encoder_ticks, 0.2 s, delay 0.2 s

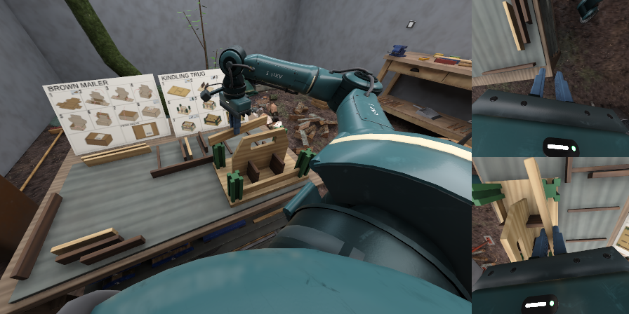R joints 94 69 -83 103 -88 100 -47, 435 -369 186, 0 -2 -100, 99 -17 1, 11. L joints 87 74 -75 114 -79 90 -94, 406 300 185, 7 -22 -97, -70 68 -20, 20. Torso joints 416. Base. Head -43 43. Camera 90 -56 489, 54 -49 -68, -68 -74 0
3117,2834,1100,3216,1051,3191,1517,11,3033,2887,1191,3345,1148,3068,981,20,416,0,0,2048,1564,2537

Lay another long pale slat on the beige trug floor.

3102,2902,1102,3200,1032,3188,1546,0,3033,2888,1191,3344,1147,3068,980,20,416,0,0,2048,1564,2537
